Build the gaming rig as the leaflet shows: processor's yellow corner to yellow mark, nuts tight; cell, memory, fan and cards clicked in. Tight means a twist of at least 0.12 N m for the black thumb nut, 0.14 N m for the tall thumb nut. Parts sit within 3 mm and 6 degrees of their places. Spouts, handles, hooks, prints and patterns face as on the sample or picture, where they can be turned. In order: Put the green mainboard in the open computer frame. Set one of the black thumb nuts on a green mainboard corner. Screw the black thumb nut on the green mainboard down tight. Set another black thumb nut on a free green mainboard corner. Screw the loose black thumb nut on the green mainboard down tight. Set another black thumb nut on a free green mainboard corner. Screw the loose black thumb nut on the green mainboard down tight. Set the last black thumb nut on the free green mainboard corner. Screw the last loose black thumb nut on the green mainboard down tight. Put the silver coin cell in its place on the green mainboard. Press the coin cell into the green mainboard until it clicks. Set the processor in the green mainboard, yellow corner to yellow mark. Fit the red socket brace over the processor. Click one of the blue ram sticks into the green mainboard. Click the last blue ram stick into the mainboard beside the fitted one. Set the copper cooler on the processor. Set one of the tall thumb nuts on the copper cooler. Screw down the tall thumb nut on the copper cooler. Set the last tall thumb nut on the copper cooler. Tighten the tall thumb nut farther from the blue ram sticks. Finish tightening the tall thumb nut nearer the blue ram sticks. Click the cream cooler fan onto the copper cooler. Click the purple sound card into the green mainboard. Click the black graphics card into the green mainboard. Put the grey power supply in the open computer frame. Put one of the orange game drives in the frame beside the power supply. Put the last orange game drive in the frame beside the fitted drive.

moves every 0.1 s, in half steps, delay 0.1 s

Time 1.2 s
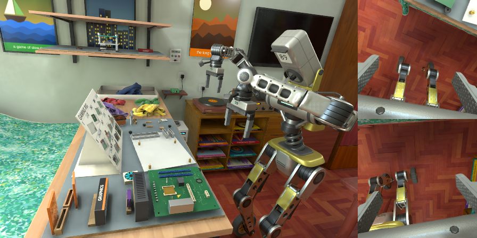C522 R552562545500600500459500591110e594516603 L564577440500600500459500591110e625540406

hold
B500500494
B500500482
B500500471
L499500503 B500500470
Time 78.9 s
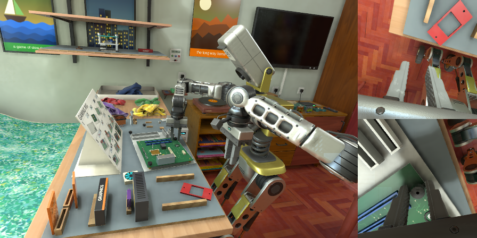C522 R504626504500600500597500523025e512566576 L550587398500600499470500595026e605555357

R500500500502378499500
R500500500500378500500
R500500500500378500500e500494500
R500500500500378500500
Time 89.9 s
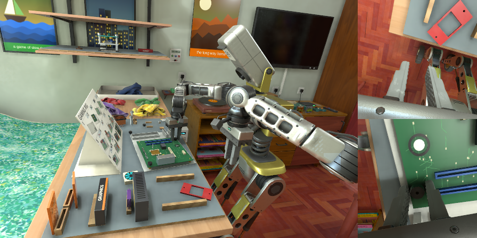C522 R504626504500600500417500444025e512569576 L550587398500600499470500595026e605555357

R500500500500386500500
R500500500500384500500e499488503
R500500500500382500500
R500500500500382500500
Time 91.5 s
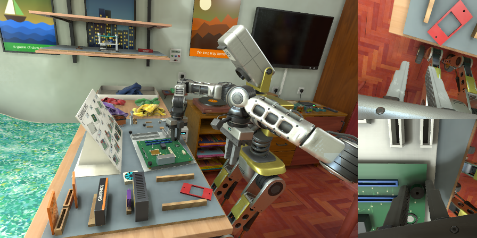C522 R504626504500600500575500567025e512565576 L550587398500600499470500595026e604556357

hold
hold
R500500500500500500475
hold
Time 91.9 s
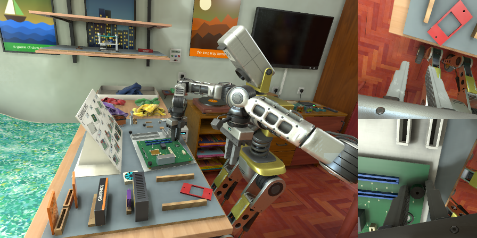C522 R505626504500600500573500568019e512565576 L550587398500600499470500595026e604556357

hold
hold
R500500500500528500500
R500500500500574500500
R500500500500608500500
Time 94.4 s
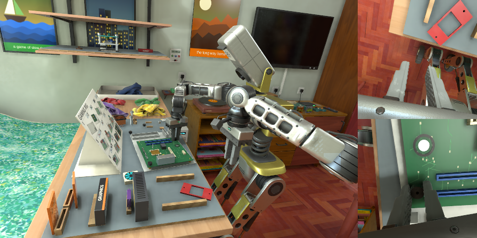C522 R505626504500600500410500457019e512570576 L550587398500600499470500595026e604555357

R500500500500524500510e499494498
R500500500500512500507
hold
hold
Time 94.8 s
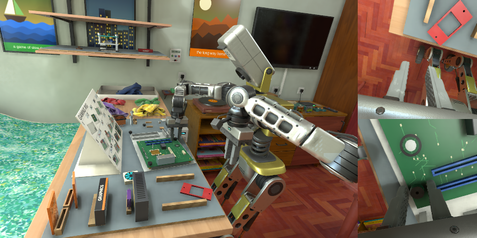C522 R504626504500600500404500472026e512569576 L550587398500600499470500595026e605555357

hold
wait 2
R494474505500488500500
R485452516500472500500
R468454535500446500500
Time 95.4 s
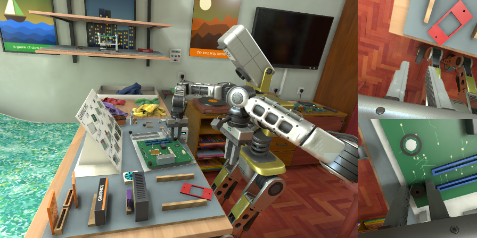C522 R504623505500600500406500466026e513567577 L550587398500600499470500595026e605555357

R451472551500422500510
R443488557500408500500
R446496556500404500500
R449500552500402500500
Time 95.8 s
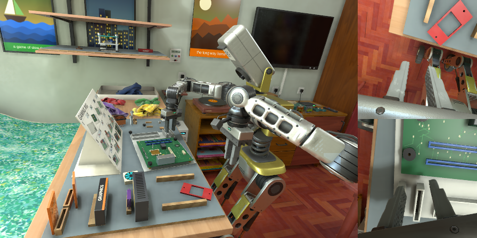C522 R493617516500600500439500421036e518565585 L550587398500600499470500595026e605555357

R450500549500402500500
R452500549501402502500
R456500547501402502500e510490513
R456500547500402500500
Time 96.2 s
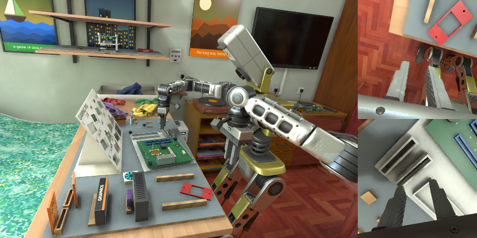C522 R483617527500600500506500400036e521565589 L550587398500600499470500595026e605555357

R455500545500400500500
R456502547501400502500
R454500548501402502500
R454500548500402500500
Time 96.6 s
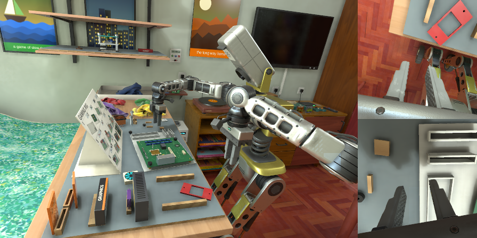C522 R473617537500600500571500430036e522564590 L550587398500600499470500595026e604555357

R452500549500400500500
R449500552500402500500
R447502553501404502500
R447506553501410502500
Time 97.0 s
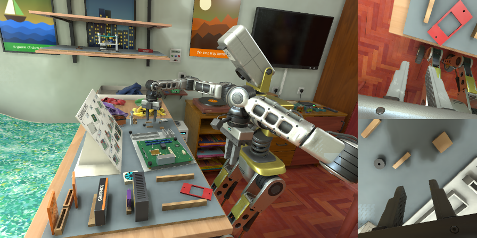C522 R463617548500600500600500494036e521565589 L550587398500600499470500595026e604555357

R451512551500420500500
R462522537500440500500e487500486
R478530523501460502500
R489522509501480502500
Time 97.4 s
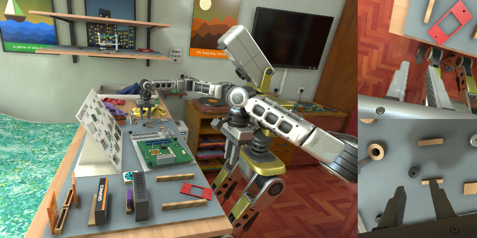C522 R453621557500600500590500544036e519565587 L550587398500600499470500595026e604555357

hold
hold
hold
hold
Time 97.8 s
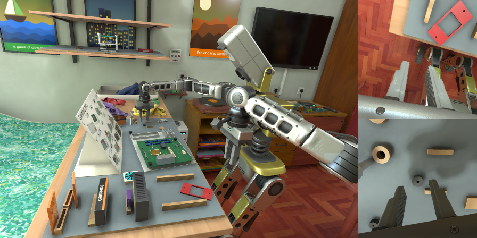C522 R453623558500600500587500549036e519566586 L550587398500600499470500595026e604555357

R500518500
R502538499
R503544501
R500534500
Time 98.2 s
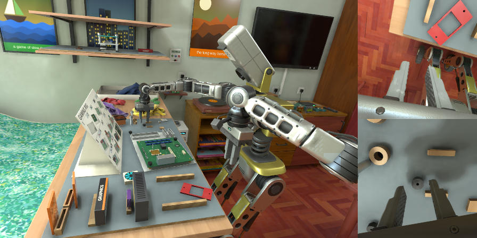C522 R453628558500600500587500548036e519568586 L550587398500600499470500595026e604555357

R500520500
hold
hold
R500498500500500500464
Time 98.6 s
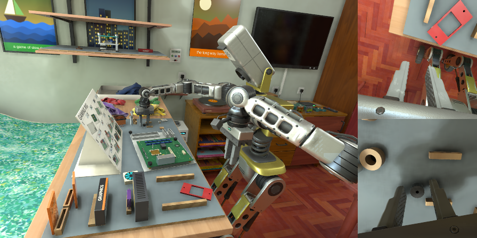C522 R453632558500600500587500548036e519569586 L550587398500600499470500595026e604555357

hold
hold
R500500500
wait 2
R494472492500492500500
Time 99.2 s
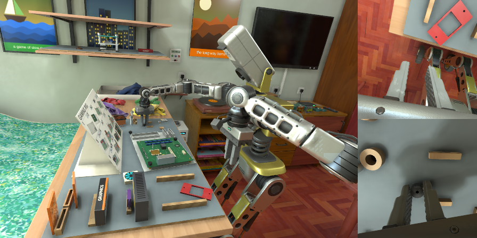C522 R453632558500600500587500548018e519569586 L550587398500600499470500595026e604555357

R484448479500484500500
R460448446500468500500
R440468418500450500500 L500500500
R432482399502438499500
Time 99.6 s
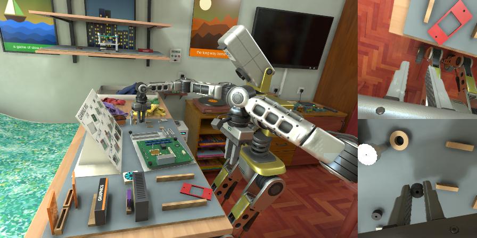C522 R445622547500600499574500568018e511566576 L550587398500600499470501595026e604555357

R436488395501432502500
R452490392501426502500
R467490390501424502500
R492488387500422500500
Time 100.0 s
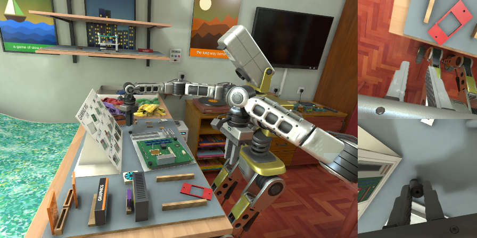C522 R435620524500600500529500596018e502565548 L550587398500600499470501595026e604555357

R519488388500422500500
R550488398501426502500
R573488409500430500500
R585492426497440499500
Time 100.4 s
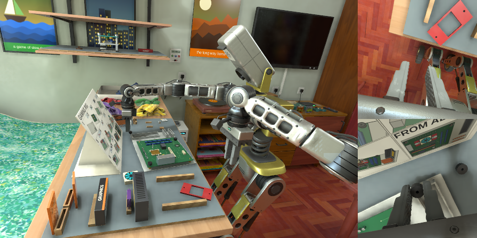C522 R444617502499600501474499597018e502564544 L550587398500600499470501595026e604555357

R583500437497450499500
R565518459499466498500
R539530475501478497500
R517524490
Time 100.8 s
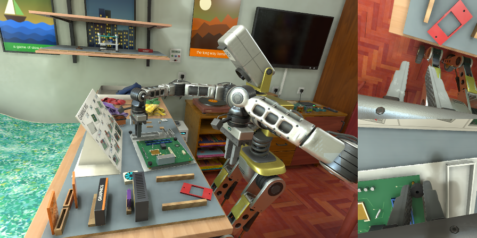C522 R457620492500600500448500586018e502565548 L550587398500600499470500595026e604555357

hold
hold
hold
hold
R500504500
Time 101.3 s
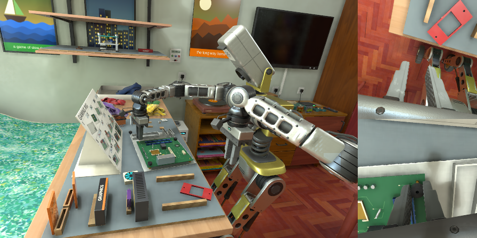C522 R458621491500600500448500585018e502566548 L550587398500600499470500595026e604555357

R499506503
R499508503
R500510500
R500512500
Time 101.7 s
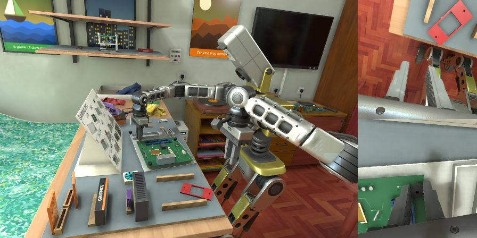C522 R458623492500600500448500585018e502567548 L550587398500600499470500595026e604555357

R500510500
R500510500
R500510500
hold
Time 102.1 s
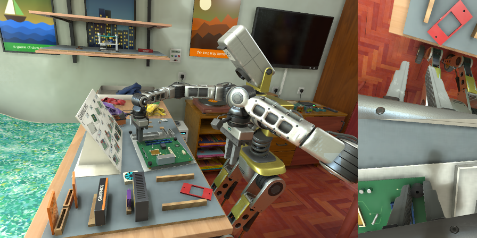C522 R458625491500600500448500585018e502568548 L550587398500600499470500595026e604555357

hold
R500502500500550500500
R500502500500600500500
R500502500500620500500
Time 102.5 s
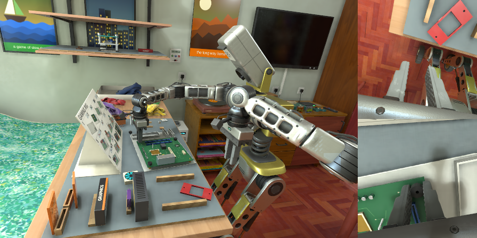C522 R458625491500600500480500598018e502568548 L550587398500600499470500595026e604555357

R500502500500622500500
R500502500500622500500
R500502500500622500500
R500502500500620500500
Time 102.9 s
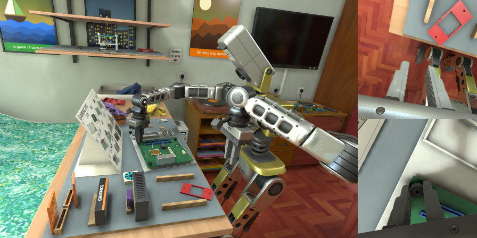C522 R458625491500600500564500577018e503569548 L550587398500600499470500595026e604555357

R500502500500620500500
R500502500500622500500e501498502
R500502500500622500500
R498502501500622500500
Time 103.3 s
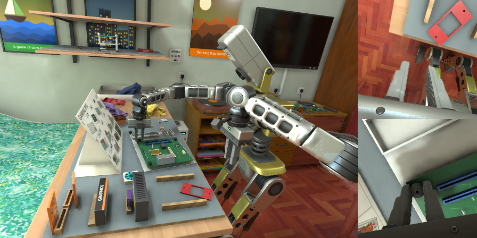C522 R458625491500600500600500498018e503569548 L550587398500600499470500595026e605555357

R498502501500622500500
R498502501500622500500
R498502501500622500500
R498502501500622500500
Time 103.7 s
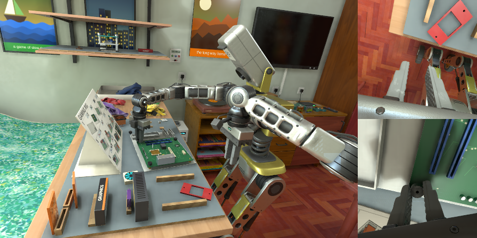C522 R458625491500600500561500421018e503569548 L550587398500600499470500595026e605555357

R498502501500622500500
R498502501500622500500
R498502501500622500500
R498502501500622500500
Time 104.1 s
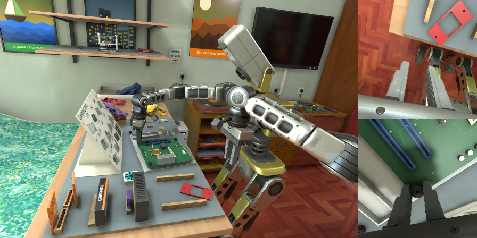C522 R458625491500600500476500403018e503570548 L550587398500600499470500595026e605555357

R498502501500622500500
R498502501500622500500
R499502503500622500500
R499502503500622500500
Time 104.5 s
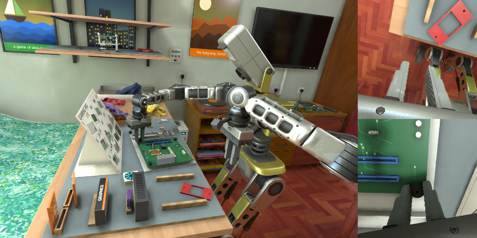C522 R458625491500600500409500458018e503571548 L550587398500600499470500595026e605555357

R501502502500614500510
R500502500500572500507
R498502501500526500500
R499500498500504500500
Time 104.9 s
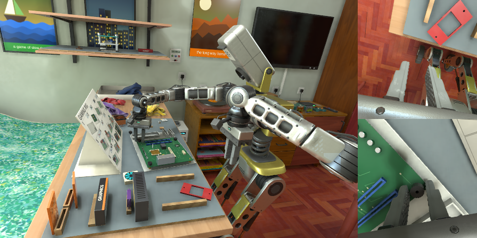C522 R458625492500600500401500512025e503572548 L550587398500600499470500595026e605555357

R500500500500492500500
R500500500500450500500
R500500500500404500500
R500498500500382500500
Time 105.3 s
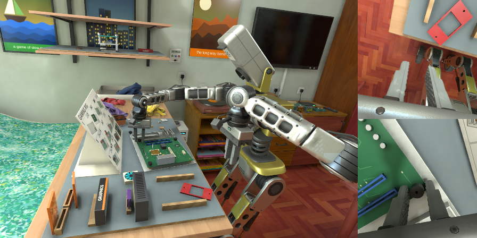C522 R458625492500600500403500476025e503572548 L550587398500600499470500595026e605555357

R500500500500380500500
R500500500500378500500
R500500500500378500500
R499500498500378500500
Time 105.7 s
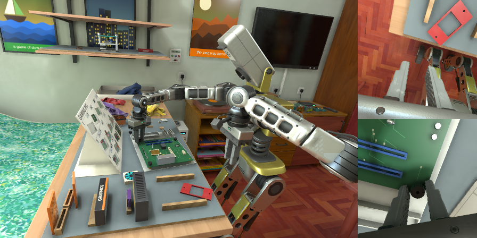C522 R458625491500600500458500409025e503571548 L550587398500600499470500595026e605555357

R499500498500378500500
R500500500500378500500
R500500500500378500500
R500500500500380500500
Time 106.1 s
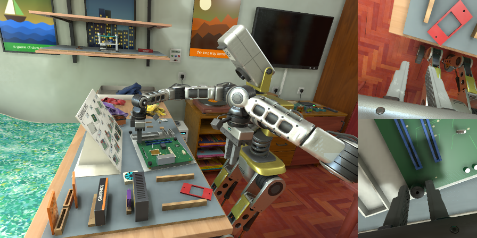C522 R458625491500600500544500410025e503570548 L550587398500600499470500595026e605555357

R500500500500380500500
R500500500500378500500
R500500500500378500500
R500500500500378500500
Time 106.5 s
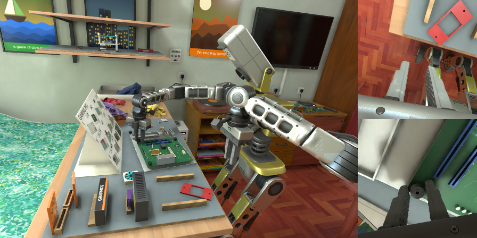C522 R458625491500600500598500478025e503569548 L550587398500600499470500595026e605555357

R500500500500378500500
R500500500500378500500
R500500500500378500500
R500500500500378500500
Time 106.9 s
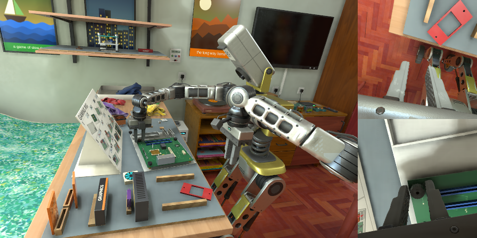C522 R458625491499600500578500563025e503569548 L550587398500600499470500595026e605555357

R500500500500378500500
R500500500500378500500
R500500500502380499500
R500500500502380499500
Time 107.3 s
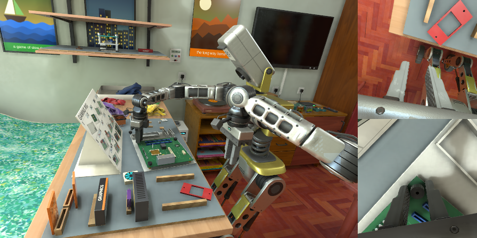C522 R458625491500600500499500600025e503568548 L550587398500600499470500595026e605555357

R500500500500386500500
R500500500500428500500
R500500500500472500500
R500500500
